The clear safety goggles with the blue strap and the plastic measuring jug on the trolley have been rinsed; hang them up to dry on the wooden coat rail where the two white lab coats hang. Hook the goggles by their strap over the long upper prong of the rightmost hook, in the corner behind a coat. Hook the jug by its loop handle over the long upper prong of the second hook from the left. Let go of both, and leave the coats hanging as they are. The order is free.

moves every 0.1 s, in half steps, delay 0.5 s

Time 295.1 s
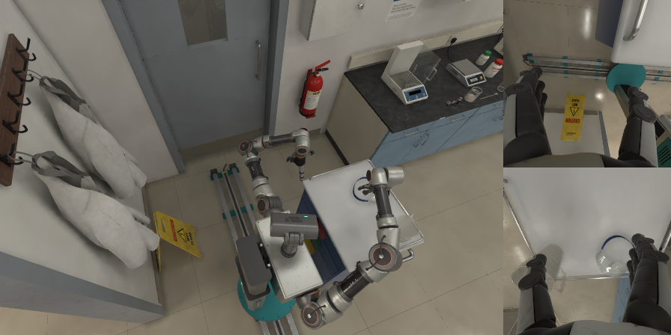C558 R649805389500600500468500595126t500425645i523574647m500574647r477574647e625764308 L567843459500600500532500405126t500576645i523426647m500426647r477426647e495821479

hold
R500494500 L500494500
R500482500e500482500 L500482500e500482500
R500466500e500464500 L500466500e500466500
R500454500e500456500 L498454499e500456500
R498448499e496456503 L498446499e502452501
R500452500e497458501 L500452500e502454501
R502458501e500460500 L502460501e500460500
R502462501e501460498 L502462501e500460500
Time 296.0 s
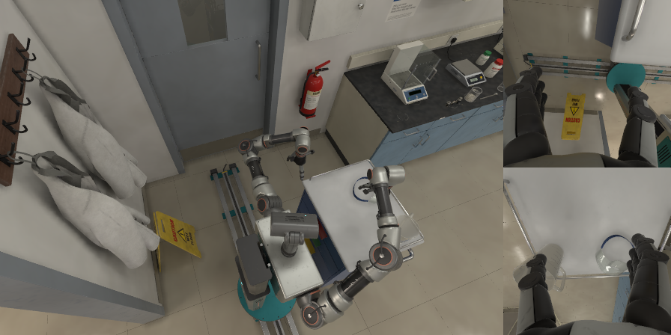C558 R649802389500600500468500595126t500425645i523574647m500574647r477574647e625762308 L567840459500600500532500405126t500576645i523426647m500426647r477426647e495819479

R500468500e504460497 L500468500e498464499
R500482500e504472496 L500484500e496476498
L500496500
R500502500
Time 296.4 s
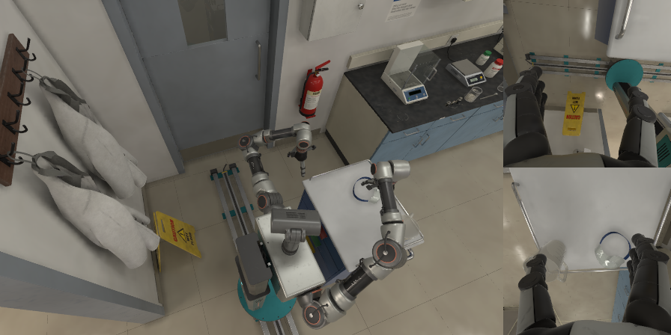C558 R648792389500600500468500595126t500425645i523574647m500574647r477574647e624753309 L567829459500600500532500405126t500576645i523426647m500426647r477426647e496809479

hold
hold
hold
B500496493
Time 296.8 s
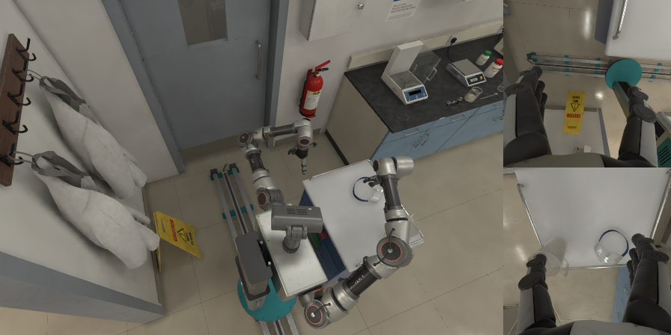C558 R648786389500600500468500595126t500425645i523574647m500574647r477574647e625745308 L567824459500600500532500405126t500576645i523426647m500426647r477426647e495802479

B500487479
B500477462
B501468448
B502463440
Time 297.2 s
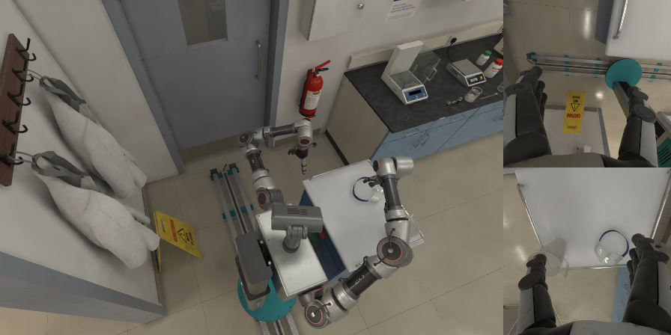C558 R649786389500600500468500595126t500425645i523574647m500574647r477574647e625745308 L567824459500600500532500405126t500576645i523426647m500426647r477426647e495802479

B503463441
B505469448
B505478461
B502488478
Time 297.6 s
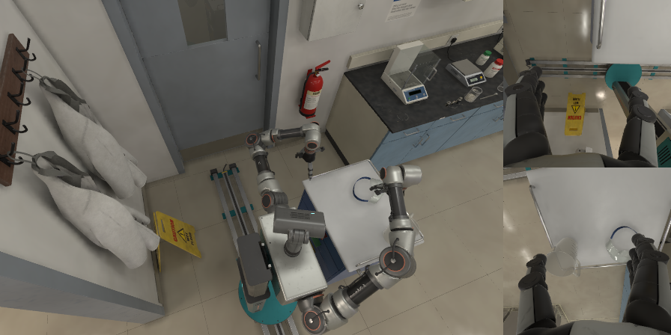C558 R655786373500600499476501597126t500425645i523574647m500574647r477574647e626745297 L580824450500600499524499403126t500576645i523426647m500426647r477426647e506802476

hold
hold
hold
hold
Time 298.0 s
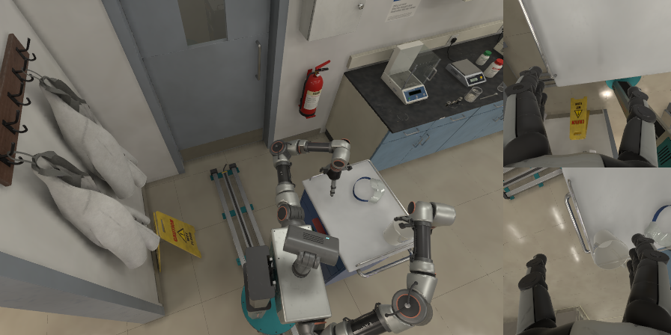C558 R669786334500600501493499600126t500425645i523574647m500574647r477574647e626745265 L607823423500600501507501400126t500576645i523426647m500426647r477426647e540802462

hold
hold
hold
hold
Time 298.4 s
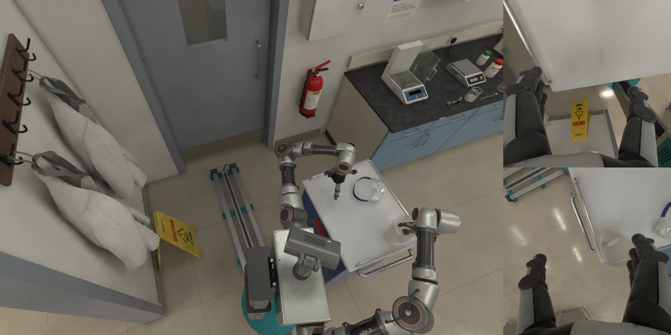C558 R669786331500600500495500600126t500425645i523574647m500574647r477574647e625745259 L610824420500600500505500400126t500576645i523426647m500426647r477426647e547802459

hold
hold
R498510499504506496500 L514498485498496499500t500494500i500506500m500506500r500506500
R495522502507512490500 L530496470495492497500t500489500i500511500m500511500r500511500
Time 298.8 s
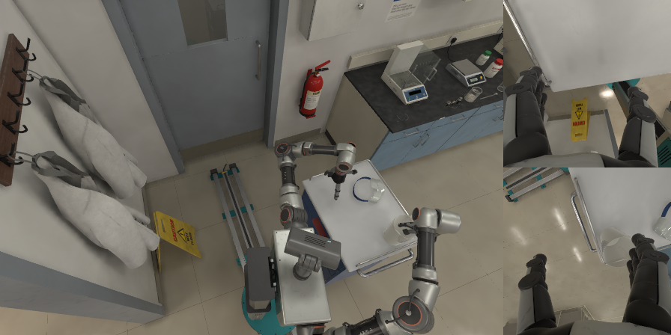C558 R670786330500600500495500600126t500425645i523574647m500574647r477574647e625745259 L610824420500600500505500400126t500576645i523426647m500426647r477426647e546802459

R493534501513516487500 L548496457493490496500t500488500i500512500m500512500r500512500
R492544503520522483500 L561496450492486494500t500490500i500511500m500511500r500511500
R492546503523524485500e495482437 L566496448492484494500t500493500i500511500m500511500r500511500
R490544502526524488500e495486442 L563496453493482496500t500494500i500511500m500511500r500511500
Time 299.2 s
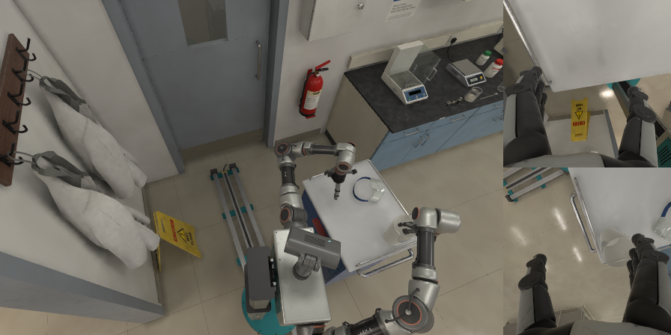C558 R669787331500600500496500600126t500425645i523574647m500574647r477574647e625745259 L610824420500600500505500400126t500576645i523426647m500426647r477426647e546802459

R492542503529522492500e497492443 L560498461493482496500t500494500i500511500m500511500r500511500
R494540504530522495500 L557500466494482495500t500493500i500504500m500504500r500504500
R496536503530522497500 L556502472496480496500t500492499i500504500m500504500r500504500
R496534503531522500500 L552502477496480498500t500491499i500504500m500504500r500504500
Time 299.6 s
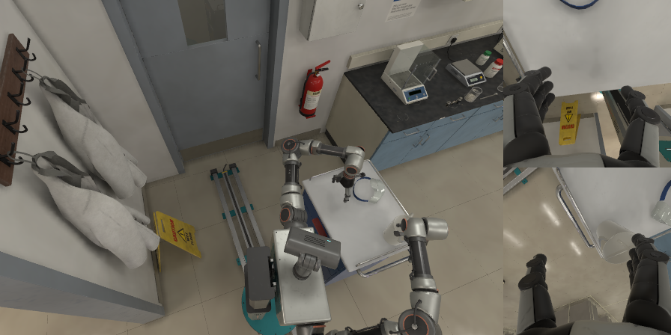C558 R668795332512599511509488599126t500425645i523574647m500574647r477574647e626742249 L622823410503600495515494401105t500563645i523440647m500440647r477440647e554793459

R499532502530522504500 L550502480498482499500t500499500i500501500m500501500r500501500
R499530502529520505500e497498470 L547502486499482497500t500491500i500507500m500507500r500507500e537482485
R501530503529520505500 L543504490499482497500t500498500i500502500m500502500r500502500
R501526503530522506500 L541506494499482497500t500496500i500501500m500501500r500501500
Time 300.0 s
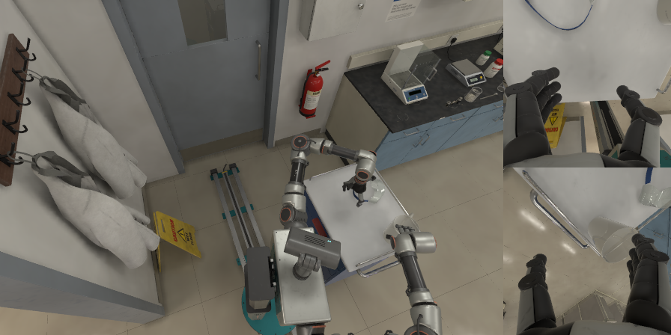C558 R667804333521594528525467591126t500425645i523574647m500574647r477574647e625740237 L635823402507599491528490404088t500556646i523451647m500451647r477451647e564782456

R501524503530522508500 L539504497501482498500t500490500i500504500m500504500r500504500
R502524501529520510500 L538504499503482499500t500499500i500499500m500499500r500499500
R504522502528520512500 L535506502503482499500
R504522502527522513500 L534508504503482499500
